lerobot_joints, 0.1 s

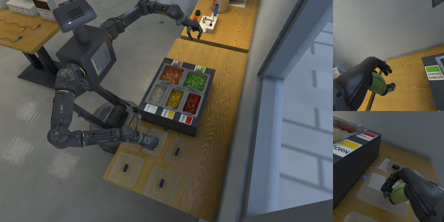R joints 72 67 -85 98 74 -38 44, 538 -283 42, 1 37 -93, 100 -1 0, 12, tips 15 34 124, 24 60 125, 6 61 125, -10 41 58, -21 41 52. L joints 99 71 -82 101 58 -71 59, 564 409 260, 27 -2 -96, -88 -41 -24, 30, tips 15 -24 125, 23 -69 126, 6 -69 125, -10 -40 66, -21 -39 60. Torso joints 314. Base. Camera 762 -688 1065, -19 51 -84, 94 34 -1
{"right_j1.pos": 72.1, "right_j2.pos": 67.0, "right_j3.pos": -84.7, "right_j4.pos": 98.5, "right_j5.pos": 74.2, "right_j6.pos": -38.0, "right_j7.pos": 44.0, "right_grip.pos": 13, "right_thumb_x.pos": 15.0, "right_thumb_y.pos": 33.7, "right_thumb_z.pos": 123.8, "right_index_x.pos": 23.7, "right_index_y.pos": 60.4, "right_index_z.pos": 125.0, "right_middle_x.pos": 6.5, "right_middle_y.pos": 61.0, "right_middle_z.pos": 124.7, "right_ring_x.pos": -9.6, "right_ring_y.pos": 41.2, "right_ring_z.pos": 57.8, "right_little_x.pos": -21.5, "right_little_y.pos": 41.0, "right_little_z.pos": 52.3, "left_j1.pos": 99.3, "left_j2.pos": 70.6, "left_j3.pos": -81.5, "left_j4.pos": 100.7, "left_j5.pos": 58.0, "left_j6.pos": -71.4, "left_j7.pos": 59.1, "left_grip.pos": 31, "left_thumb_x.pos": 15.3, "left_thumb_y.pos": -24.2, "left_thumb_z.pos": 124.7, "left_index_x.pos": 23.4, "left_index_y.pos": -69.0, "left_index_z.pos": 125.7, "left_middle_x.pos": 6.0, "left_middle_y.pos": -69.5, "left_middle_z.pos": 125.0, "left_ring_x.pos": -9.8, "left_ring_y.pos": -39.9, "left_ring_z.pos": 66.2, "left_little_x.pos": -21.4, "left_little_y.pos": -39.2, "left_little_z.pos": 59.6, "t1.pos": 314.1, "forward.pos": 0.0, "left.pos": 0.0, "turn_left.pos": 0.0}

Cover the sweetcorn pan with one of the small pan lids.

{"right_j1.pos": 74.2, "right_j2.pos": 67.5, "right_j3.pos": -83.3, "right_j4.pos": 99.5, "right_j5.pos": 76.0, "right_j6.pos": -41.3, "right_j7.pos": 43.4, "right_grip.pos": 0, "right_thumb_x.pos": 16.0, "right_thumb_y.pos": 44.7, "right_thumb_z.pos": 120.3, "right_index_x.pos": 22.6, "right_index_y.pos": 54.5, "right_index_z.pos": 123.4, "right_middle_x.pos": 5.5, "right_middle_y.pos": 55.1, "right_middle_z.pos": 122.7, "right_ring_x.pos": -9.6, "right_ring_y.pos": 41.3, "right_ring_z.pos": 57.4, "right_little_x.pos": -21.3, "right_little_y.pos": 41.2, "right_little_z.pos": 51.5, "left_j1.pos": 99.3, "left_j2.pos": 70.6, "left_j3.pos": -81.5, "left_j4.pos": 100.7, "left_j5.pos": 58.0, "left_j6.pos": -71.4, "left_j7.pos": 59.1, "left_grip.pos": 31, "left_thumb_x.pos": 15.7, "left_thumb_y.pos": -24.1, "left_thumb_z.pos": 124.1, "left_index_x.pos": 23.4, "left_index_y.pos": -68.9, "left_index_z.pos": 125.7, "left_middle_x.pos": 6.0, "left_middle_y.pos": -69.5, "left_middle_z.pos": 124.9, "left_ring_x.pos": -9.9, "left_ring_y.pos": -39.9, "left_ring_z.pos": 66.2, "left_little_x.pos": -21.1, "left_little_y.pos": -39.2, "left_little_z.pos": 59.7, "t1.pos": 314.1, "forward.pos": 0.2, "left.pos": 0.2, "turn_left.pos": 0.0}
